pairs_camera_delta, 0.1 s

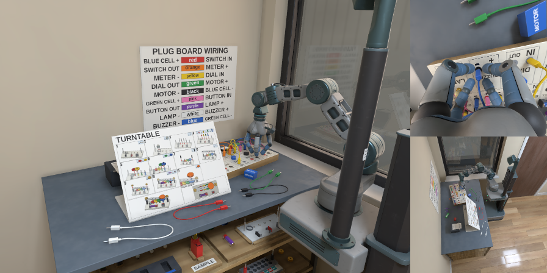R 257 70 1453, -2 94 33, -95 -11 28, 30, tips 0 -24 157, 25 0 158, 0 25 157, -25 0 157. Base. Camera 610, 2 -94 -33

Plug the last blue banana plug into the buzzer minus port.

position x=+0 y=+0 z=+0 rotation rx=+0.1 ry=-0.1 rz=+0.0 grip=-8 thumb thumb_x=+0 thumb_y=+5 thumb_z=+0 index index_x=-5 index_y=+0 index_z=+0 middle middle_x=+0 middle_y=-4 middle_z=+1 ring ring_x=+5 ring_y=+0 ring_z=+0 | base forward=+0 left=+0 turn_left=+0.0
